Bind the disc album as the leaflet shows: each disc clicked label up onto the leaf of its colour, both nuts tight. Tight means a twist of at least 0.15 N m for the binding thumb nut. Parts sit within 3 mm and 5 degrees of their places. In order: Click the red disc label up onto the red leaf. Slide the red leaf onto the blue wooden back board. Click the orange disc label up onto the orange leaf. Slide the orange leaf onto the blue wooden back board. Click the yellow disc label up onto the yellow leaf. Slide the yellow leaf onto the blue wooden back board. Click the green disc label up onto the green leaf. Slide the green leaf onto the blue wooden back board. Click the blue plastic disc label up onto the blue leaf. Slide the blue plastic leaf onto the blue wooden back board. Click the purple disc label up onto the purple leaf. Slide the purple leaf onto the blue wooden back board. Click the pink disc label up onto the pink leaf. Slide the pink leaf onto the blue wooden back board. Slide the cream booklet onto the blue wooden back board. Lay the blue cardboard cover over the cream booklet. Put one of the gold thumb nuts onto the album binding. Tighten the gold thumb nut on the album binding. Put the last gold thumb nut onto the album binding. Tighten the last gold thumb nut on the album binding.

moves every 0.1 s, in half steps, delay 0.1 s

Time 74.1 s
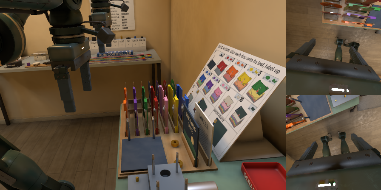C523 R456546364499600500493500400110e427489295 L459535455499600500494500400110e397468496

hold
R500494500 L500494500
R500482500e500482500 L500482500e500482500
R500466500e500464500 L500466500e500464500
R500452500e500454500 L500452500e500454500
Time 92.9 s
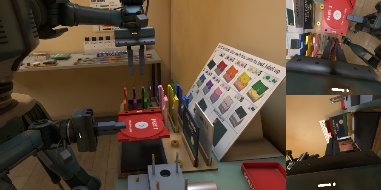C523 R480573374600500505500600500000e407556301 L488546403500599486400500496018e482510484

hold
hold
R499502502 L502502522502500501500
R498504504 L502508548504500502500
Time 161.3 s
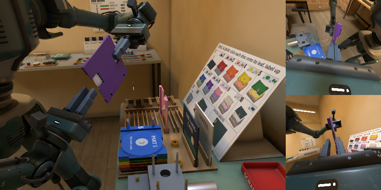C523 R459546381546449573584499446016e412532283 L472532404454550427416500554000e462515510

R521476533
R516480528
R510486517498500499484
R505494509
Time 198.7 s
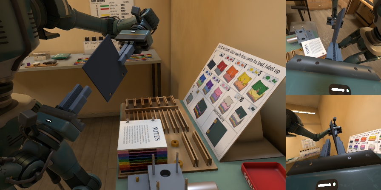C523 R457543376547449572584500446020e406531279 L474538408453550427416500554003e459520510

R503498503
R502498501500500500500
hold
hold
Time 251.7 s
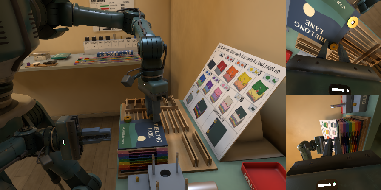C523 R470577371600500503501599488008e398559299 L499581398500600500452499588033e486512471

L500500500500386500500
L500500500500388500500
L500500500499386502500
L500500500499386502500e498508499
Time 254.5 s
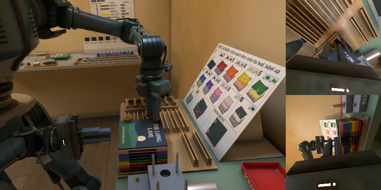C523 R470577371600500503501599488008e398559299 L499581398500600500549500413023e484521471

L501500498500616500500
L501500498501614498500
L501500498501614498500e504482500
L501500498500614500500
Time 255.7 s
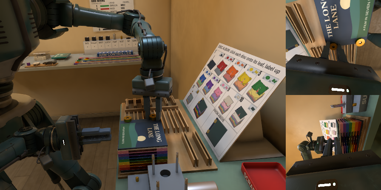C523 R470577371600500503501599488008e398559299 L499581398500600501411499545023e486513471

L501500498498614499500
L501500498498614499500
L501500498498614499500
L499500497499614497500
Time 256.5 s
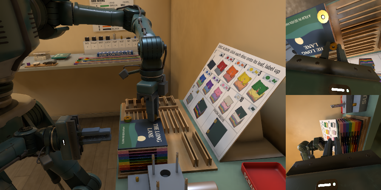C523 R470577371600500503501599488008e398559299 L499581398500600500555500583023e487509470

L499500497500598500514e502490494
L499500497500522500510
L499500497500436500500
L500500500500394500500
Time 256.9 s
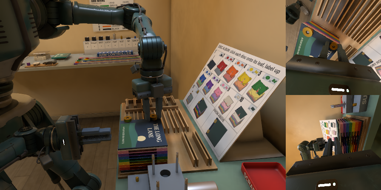C523 R470577371600500503501599488008e398559299 L499581398500600501591500541032e487508470

L502500501500386500500e498506504
L500500500500386500500
L500500500500386500500
L499502502500386500500e498508506
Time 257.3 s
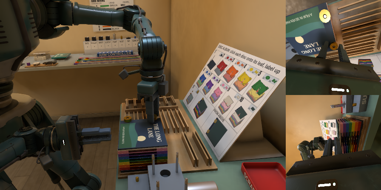C523 R470577371600500503501599488008e398559299 L499581398500600500543500590033e487510470

L502500501500386500500
L500500500499386502500
L500500500499386502500e498506504
L500500500500388500500
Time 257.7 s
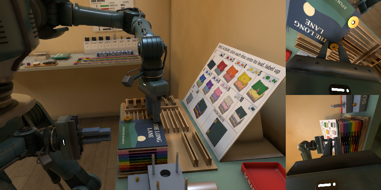C523 R470577371600500503501599488008e398559299 L499581398500600500451500587033e486512471

L500500500500388500500
L500500500500386500500
L500500500500386500500
L500500500499386502500e498506499
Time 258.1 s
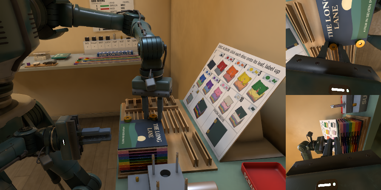C523 R470577371600500503501599488008e398559299 L499581398500600500402500522033e486514471

L500500500499384502500
L500500500500386500500
L500502500500386500500
L500500500499388502500e497510501
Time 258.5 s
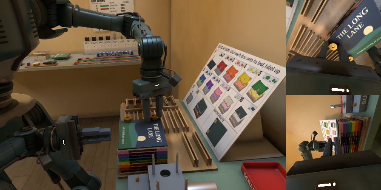C523 R470577371600500503501599488008e398559299 L499581398500600500414500450033e485516471

L500500500499386502500
L500500500500386500500
L499502502500388500500
L500500500500386500500e497510501
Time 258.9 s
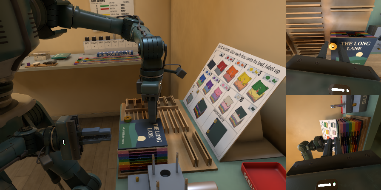C523 R470577371600500503501599488008e398559299 L499581398500600500490500400033e484519471

L500500500500386500500
L500500500500386500500
L500500500499388502500
L500500500499386502500e496512500
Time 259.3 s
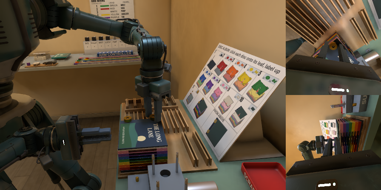C523 R470577371600500503501599488008e398559299 L499581398500600501560501420033e483522471

L500500500500402500468
L500500500500482500500
L500500500500570500500
L500500500501614498500e506482500
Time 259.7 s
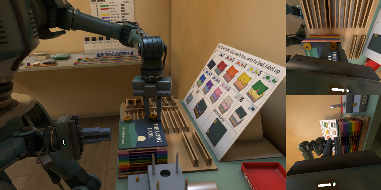C523 R470577371600500503501599488008e398559299 L499581398499600500597501475024e483524471

L500500500501618498500
L500500500500620500500
L500500500500620500500e504484500
L501500498500620500500
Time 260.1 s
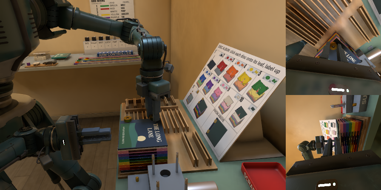C523 R470577371600500503501599488008e398559299 L499581398500600501543501410022e484521471

L501500498500620500500
L501500498500620500500e505484498
L501500498498620499500
L501500498498620499500
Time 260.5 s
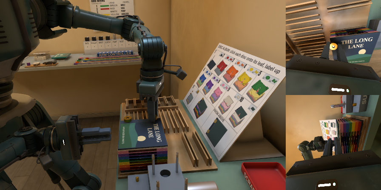C523 R470577371600500503501599488008e398559299 L499581398499600501458500409022e485518471

L501500498499620497500e504482500
L501500498499620497500
L499500497500620500500
L499500497500620500500
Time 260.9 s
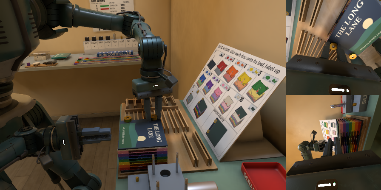C523 R470577371600500503501599488008e398559299 L499581398500600500406500465022e485515471

L499500497501614498500
L499500497500572500500
L499500497498528499500
hold
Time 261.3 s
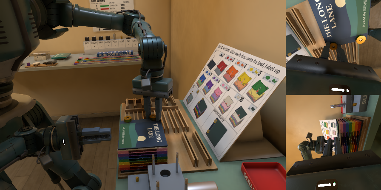C523 R470577371600500503501599488008e398559299 L499581398499600501412499548022e486513471

hold
L499500497500516500500
L499500497500534500500e502488501
L499500497498542499500
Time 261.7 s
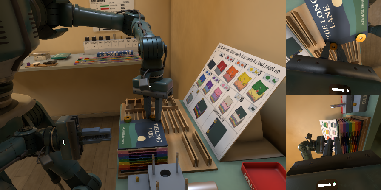C523 R470577371600500503501599488008e398559299 L499581398500600501416499554022e486513471

L499500497500542500500
L499500497500542500500
L499500497498542499500
L499500497498542499500
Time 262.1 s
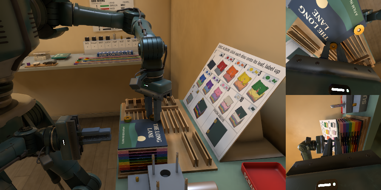C523 R470577371600500503501599488008e398559299 L499581398500600501436499577022e486512471

L499500497500542500500
L499500497500542500500
L499500497500542500500
L499500497500532500500
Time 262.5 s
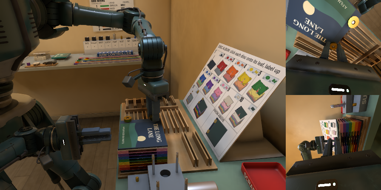C523 R470577371600500503501599488008e398559299 L499581398500600501462499593022e486511471

L499500497500520500500
L499500497500516500500
L499500497500514500500
L499500497500514500500
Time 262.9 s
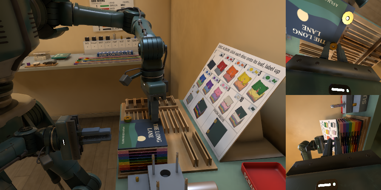C523 R470577371600500503501599488008e398559299 L499581398500600501478499598022e486511470

L499500497500514500500
L499500497500514500500
L499500497500514500500
L499500497500514500500
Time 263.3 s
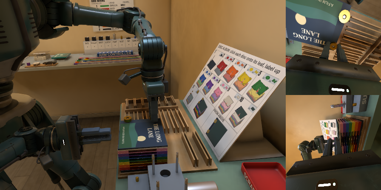C523 R470577371600500503501599488008e398559299 L499581398499600501490499599022e486511470

L499500497500514500500
L499500497500516500500
L499500497500516500500
L499500497500526500500e502490501
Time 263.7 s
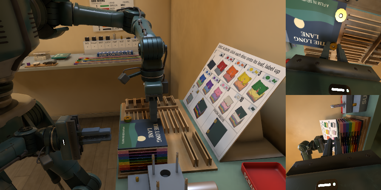C523 R470577371600500503501599488008e398559299 L499581398499600501499499600022e486511470

L499500497498534499500
L499500497500530500500
L499498497500520500500
L499498497500516500500
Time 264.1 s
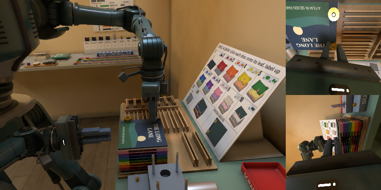C523 R470577371600500503501599488008e398559299 L499581398500600501520499598022e487510470

L499498497500516500500
L499498497498514499500
L499498497498514499500
L499498497500514500500
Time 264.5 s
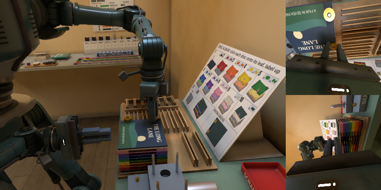C523 R470577371600500503501599488008e398559299 L499581398499600501530500595022e487510470

L499498497500514500500
L499498497500514500500
L499498497500514500500
L499498497500516500500
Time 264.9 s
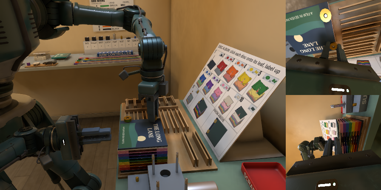C523 R470577371600500503501599488008e398559299 L499581398500600501539500592022e487509470

L499498497500518500500
L499498497500526500500
L499498497500534500500
L499498497500530500500
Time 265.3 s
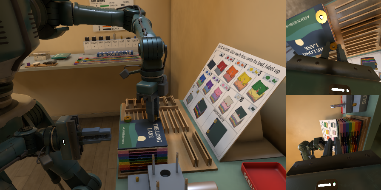C523 R470577371600500503501599488008e398559299 L499581398500600501553500585022e487509470

L499498497500520500500
L500500500500498500500
hold
hold
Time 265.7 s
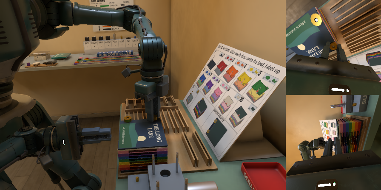C523 R470577371600500503501599488008e398559299 L499581398500600501564500577023e487509470

hold
hold
L500500500500512500500
L500500500500524500500
L500500500500520500500
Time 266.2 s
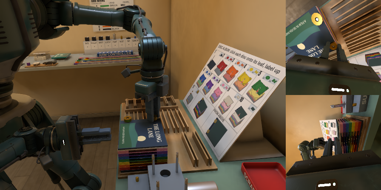C523 R470577371600500503501599488008e398559299 L499581398500600501564500577023e487509470

L500500500500510500500
hold
hold
L500500500500502500515
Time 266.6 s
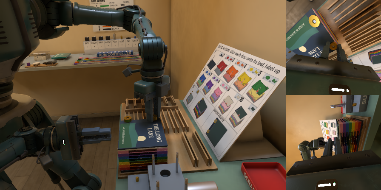C523 R470577371600500503501599488008e398559299 L499581398499600501570500572023e487509470

hold
hold
hold
hold
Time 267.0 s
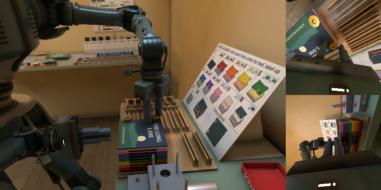C523 R470577371600500503501599488008e398559299 L499581398499600501570500571038e487509470

hold
R501496498 L500494500
R500488496 L500482500
R498476490 L498462504
R496464483 L496436509
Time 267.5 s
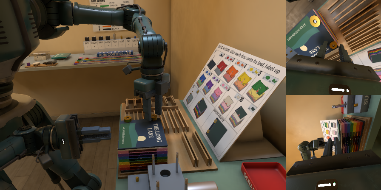C523 R470575371600500503501599488008e398559298 L499578398499600501570500571038e487509470

R497456481500500500522 L491422527
R496450479 L480420553e485458557
R496452479 L472430577e474460578
R497458481 L467440590
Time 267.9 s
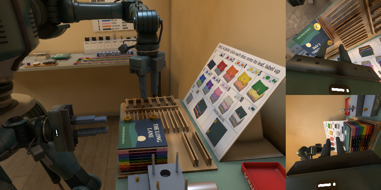C523 R469566366600500503500599488022e396555294 L496562406500600500570500571038e485501478

R499468487 L469456585
R499480491 L477470562
R500490496 L487484536
hold
